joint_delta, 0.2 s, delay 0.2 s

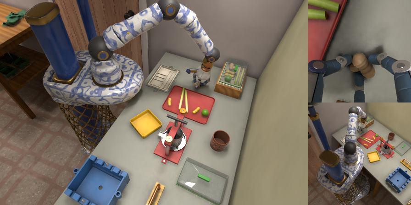R joints -31 60 -17 84 33 47 -77, 533 209 19, -12 12 -98, 28 96 8, 33, tips 0 -24 147, 22 13 147, -21 12 147. Torso joints 591. Base. Camera 446 -669 882, -13 61 -78, 98 21 0

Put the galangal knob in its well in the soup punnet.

R500500500500500500500482t500505498i493495498m505498498 B500500500
